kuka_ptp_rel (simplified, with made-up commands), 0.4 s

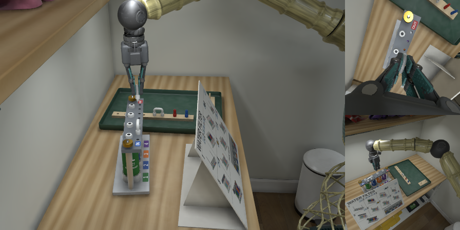R joints 118 14 57 67 -54 -80 126, 905 -23 1078, -1 0 -100, -99 -10 1, 9. Torso joints 597. Base. Camera 815 1047 1557, -2 -88 -48, -100 2 0

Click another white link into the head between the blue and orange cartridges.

PTP_REL {A1 -2.05, A2 -1.76, A3 -0.93, A4 0.42, A5 -0.31, A6 2.91, A7 4.92}
GRIP(0.2)
